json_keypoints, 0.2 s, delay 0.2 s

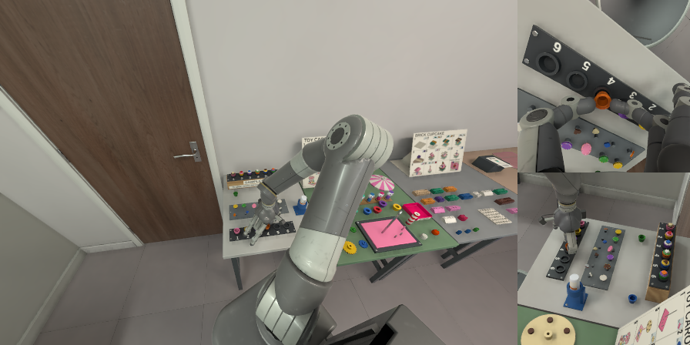R 401 -189 38, 1 0 -100, -11 99 0, 21, tips 0 -25 158, 30 115 165, 0 20 160, -30 114 166. Camera 11 111 825, 64 -41 -66, -54 -84 0
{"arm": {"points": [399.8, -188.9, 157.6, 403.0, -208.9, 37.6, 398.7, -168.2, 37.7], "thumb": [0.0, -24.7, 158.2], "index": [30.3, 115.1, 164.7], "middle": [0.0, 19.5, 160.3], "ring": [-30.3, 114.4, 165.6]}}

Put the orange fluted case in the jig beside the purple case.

{"arm": {"points": [399.5, -188.8, 149.5, 401.4, -201.0, 29.4, 398.7, -175.1, 29.6], "thumb": [0.0, -22.8, 157.4], "index": [30.3, 114.9, 164.8], "middle": [0.0, 16.7, 159.2], "ring": [-30.3, 119.3, 161.3]}}
